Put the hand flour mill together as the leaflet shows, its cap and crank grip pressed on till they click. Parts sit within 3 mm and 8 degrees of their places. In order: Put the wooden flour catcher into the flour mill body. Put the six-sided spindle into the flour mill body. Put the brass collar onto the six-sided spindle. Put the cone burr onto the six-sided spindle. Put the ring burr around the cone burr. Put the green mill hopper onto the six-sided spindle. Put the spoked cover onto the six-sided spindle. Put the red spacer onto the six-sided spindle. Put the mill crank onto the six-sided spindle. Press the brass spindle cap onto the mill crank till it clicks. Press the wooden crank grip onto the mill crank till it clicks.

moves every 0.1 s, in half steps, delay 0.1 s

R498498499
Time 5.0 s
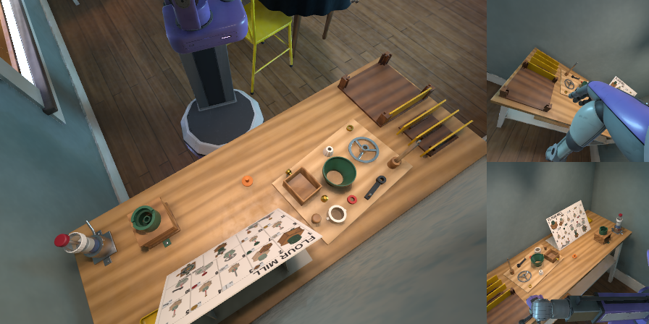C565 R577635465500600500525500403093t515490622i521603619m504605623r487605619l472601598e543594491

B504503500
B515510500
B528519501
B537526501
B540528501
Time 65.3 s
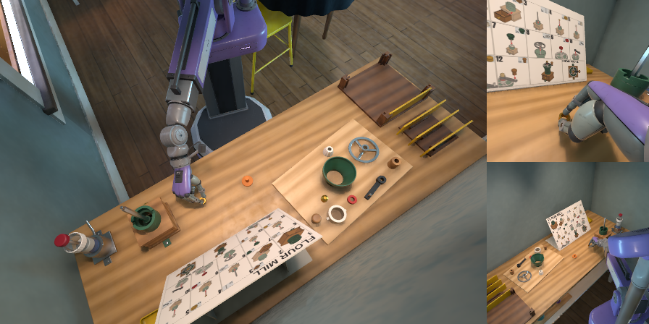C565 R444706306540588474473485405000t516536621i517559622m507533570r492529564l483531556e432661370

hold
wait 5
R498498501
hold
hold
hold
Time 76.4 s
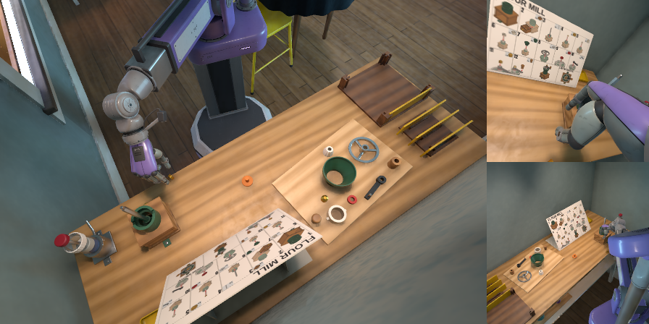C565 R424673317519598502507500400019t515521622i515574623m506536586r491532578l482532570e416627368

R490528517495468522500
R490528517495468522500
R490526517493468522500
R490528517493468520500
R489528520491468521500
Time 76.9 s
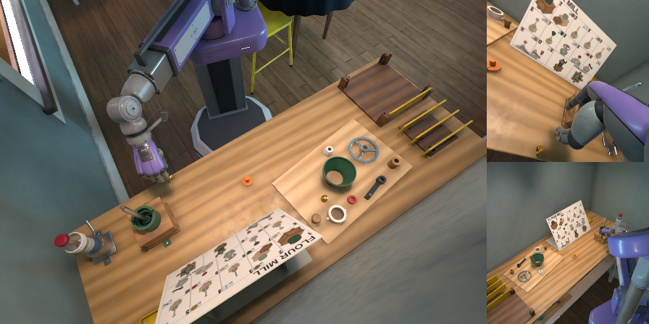C565 R420681321499600500535500406019t515521622i515574623m506536586r491532578l482532570e415631369

R488528518491468519500
R488528518489466520500
R489528520488468518500
R489528520486468518500
R489528520486468516500
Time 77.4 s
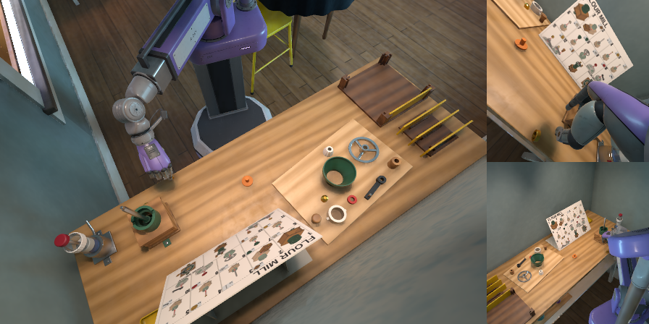C565 R417688325484598488560500420019t515521622i515574623m506536586r491532578l482532570e414638374

R487528520486468516500
R487528520484468517500
R488532518483470515500
R488536518485472512500
R491538513490480509500
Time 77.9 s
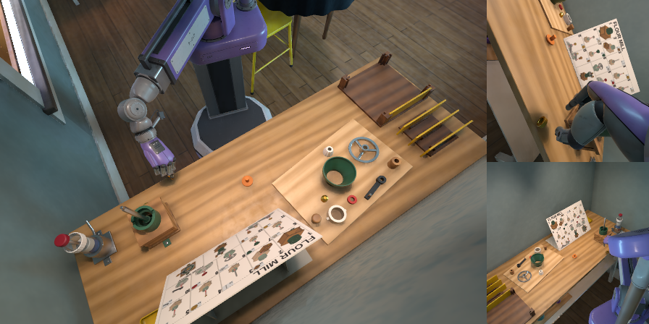C565 R413697329477592468581499441019t515521622i515574623m506536586r491532578l482532570e411647382

R495536505
R499526502
hold
hold
hold
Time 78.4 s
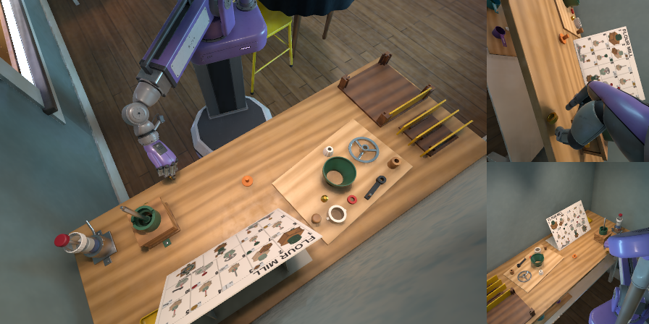C565 R413702330476591465583500444019t515521622i515574623m506536586r491532578l482532570e410652383

R500498500500498500500
hold
R500500500500500500500
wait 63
R501510502500502500500
R501520502
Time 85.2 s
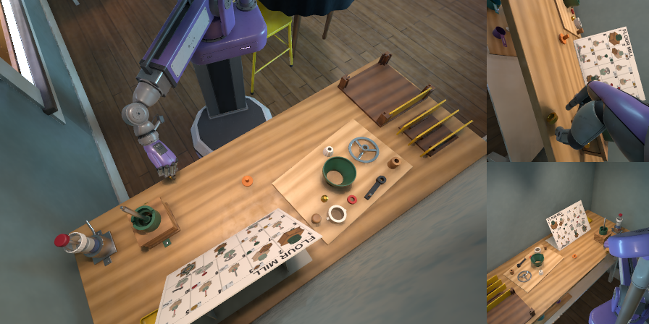C565 R413702330476591465583500444019t515521622i515574623m506536586r491532578l482532570e410652383

R501526502500502500500
R498526501
R501524502
R500522500
R500512500
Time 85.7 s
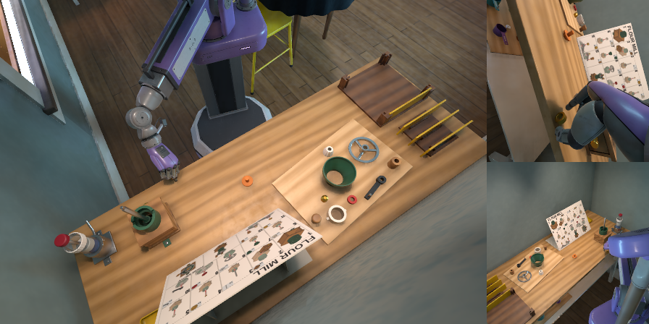C565 R413709330476591465582500443019t515521622i515574623m506536586r491532578l482532570e410657383

hold
hold
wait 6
Rt500504500i500491499
Rt500506500i501489499
Ri501491499
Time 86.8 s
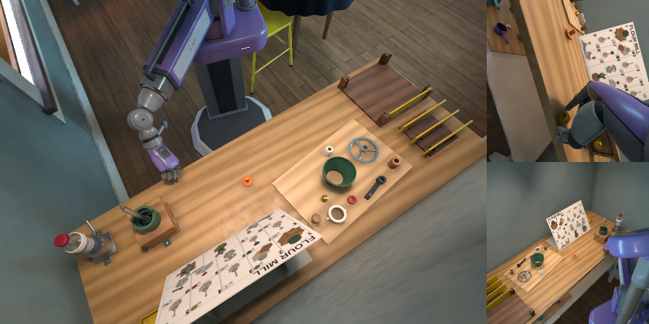C565 R413710330476591465582500443015t515523622i515570623m506536586r491532578l482532570e410658383

Rt500505500i500497500
Rt500504500
Rt500505500
Rt500505500i500497500
Rt500501499i501495499
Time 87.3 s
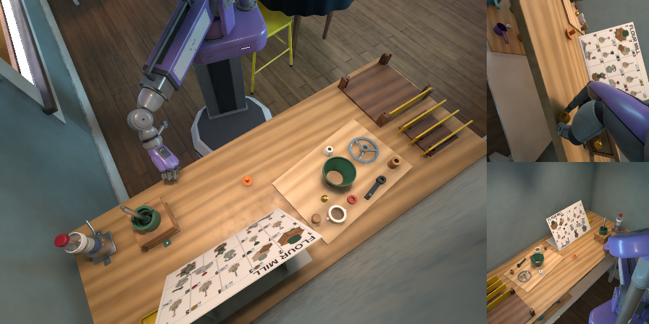C565 R413710330476591465582500443006t515530622i515565623m506536586r491532578l482532570e410658383

Rt501504498
Rt501509497i501492499m500498496r500499496l501500497
Rt501512497l502499496
Rt501510497i501492498m500498496r500499496
Ri501491498m500498496r500499496l502500496
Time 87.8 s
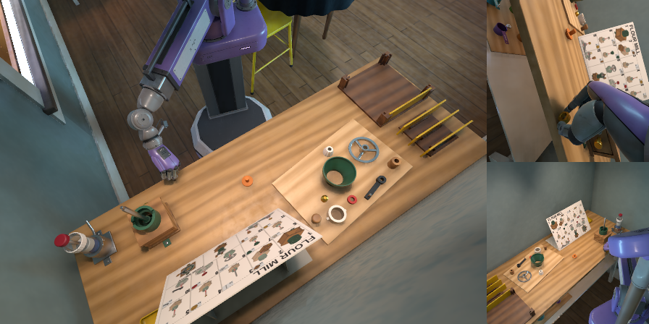C565 R413710330476591465582500443003t515531622i516564622m506535583r491531575l483531567e410658383

Rm500498496r500499496l501500496
Rm500499496r500499496
R502498499m501499496r500499496l501499496
R509488496m501499496r500499496l501500496
R517478487m500499496r500499496
R531474477m500499496r500499496l500500498
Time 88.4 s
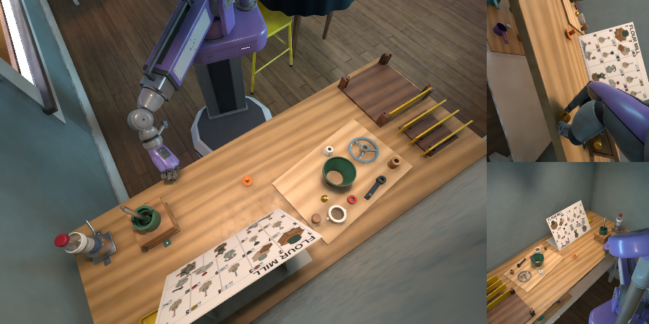C565 R414709329476591465582500443002t515531622i516564622m507532576r492529569l484531560e411656382

R543474466m500499496r500500496l500500498
R543466460503506495500
R535454460508512492500m500500497r500500497
R517436464513518486500
R501424471518524481500m500501498r500500497
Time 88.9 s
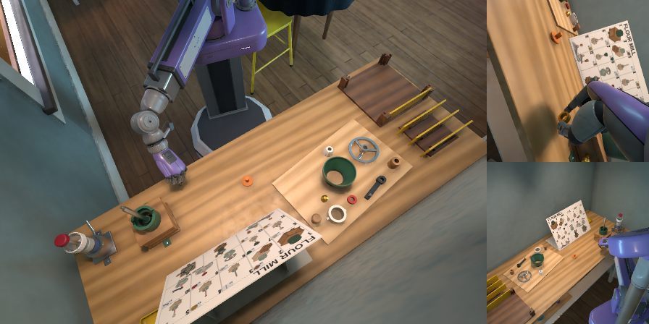C565 R423700321478593470579500439002t515531622i516564622m507532571r492529565l483531557e418648372

R489420474519526478500
R485422475519526478500
R485424475519528478500
R486426477519528478500
R486432477517526477500
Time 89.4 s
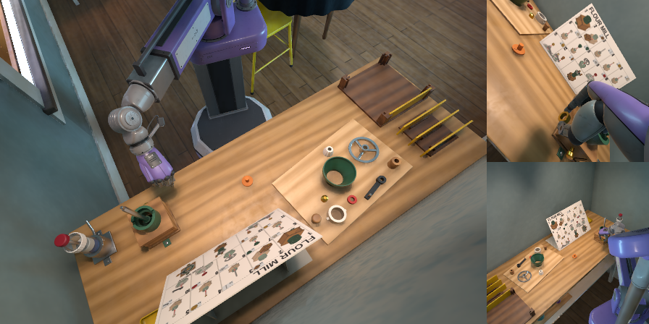C565 R421682315489599488565498424002t515531622i516564622m507533570r492528564l483531556e414634364

R484436477515526477500
R484440477514528476500
R484444477514528474500
R486448477512526474500
R486450477512526474500
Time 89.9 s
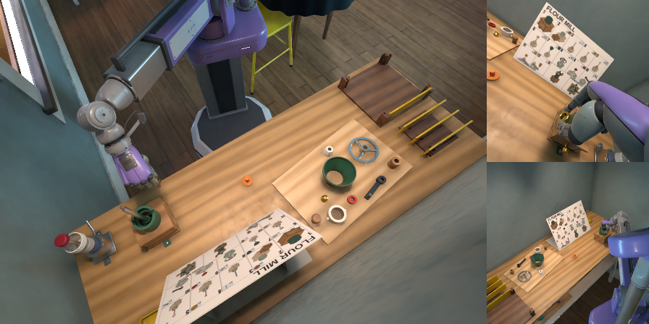C565 R418666309511599503542498409002t515531622i516564622m507533570r492528564l483531556e405619354

R484452479509528473500
R484456479509528471500
R484458479507528471500
R484460479505526472500
R485462481503528472500
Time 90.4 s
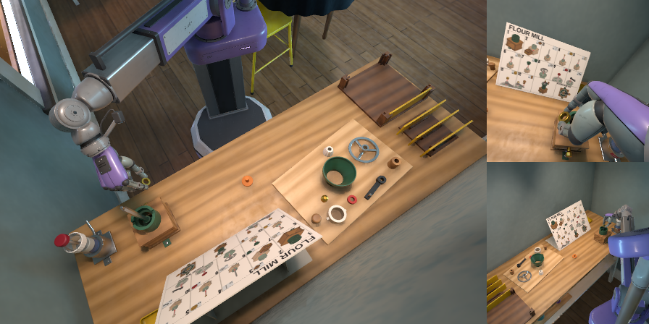C565 R415655304533594506522499402002t515531622i516564622m507533570r492528564l483531556e398614350

R485464483503528472500
R485466483503528470500
R485470483501526471500
R485474483498526469500
R487476483496528470500
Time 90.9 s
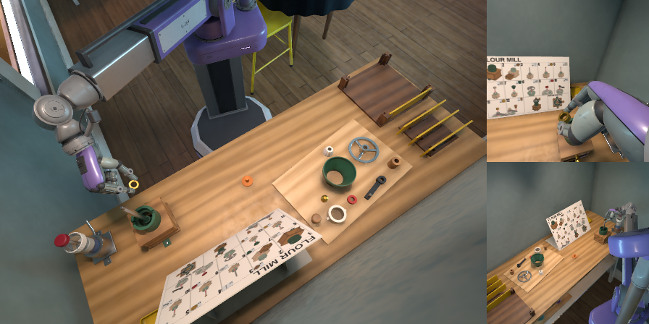C565 R412646298558582497496499400002t515531622i516564622m507533570r492528564l483531556e391612351

R487482483494528470500
R487486483495528472500
R486490485493528473500
R488492485493528473500
R488496485490528472500
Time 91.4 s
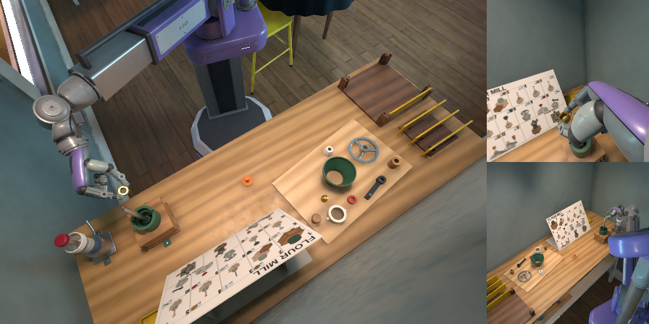C565 R409642294572566479474498403002t515531622i516564622m507533570r492528564l483531556e389616353

R490498484490528472500
R490502486489526474500
R493504487490524478500t500508498i501490498
R496516491494516485500
R497522495497510490500
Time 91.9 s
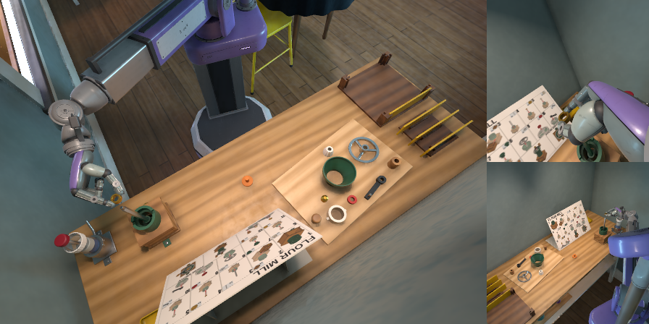C565 R406641288578545456451500413002t515531622i516564622m507533570r492528564l483531556e391626358

R499518498
hold
hold
hold
hold
hold
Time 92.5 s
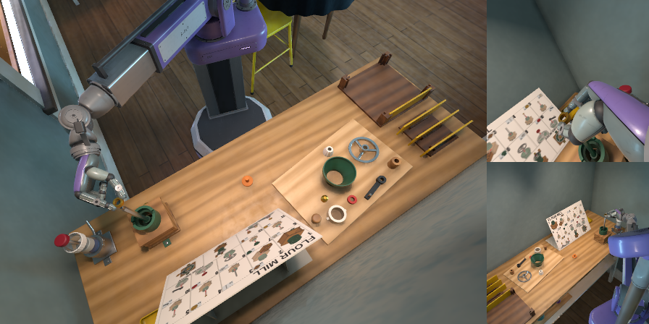C565 R406644288578542454449501414003t514530622i516563622m507533570r492528564l483531556e391628358

R498502501
R496506499t502510497i501492498
R495510497
R495510497
R497510497
R497510497
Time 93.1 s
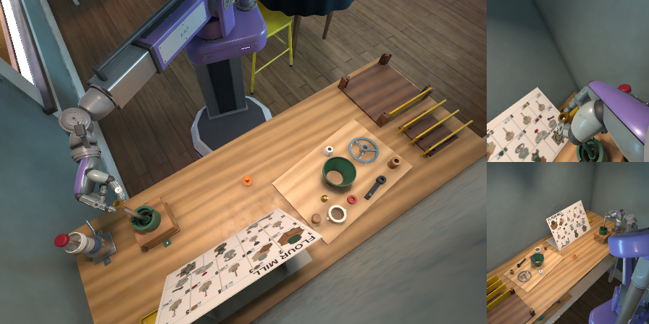C565 R405646287578542454449500414002t515530622i516563622m507533570r492528564l483531556e390630357

R498510499
R498510501
R501510502
R501510502
R501510502
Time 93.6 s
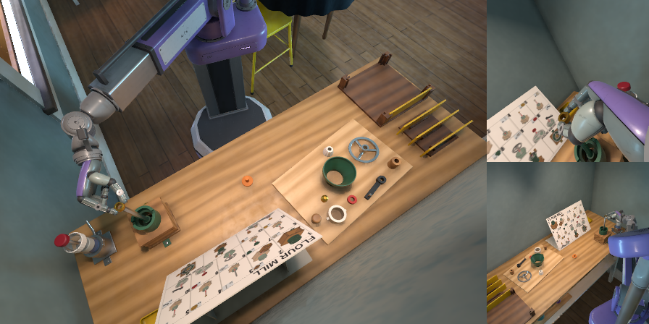C565 R405650286578542454449501414002t515530622i516563622m507533570r492528564l483531556e390632356

R500510500
R500510500
R501512502
R501512502
R501510502
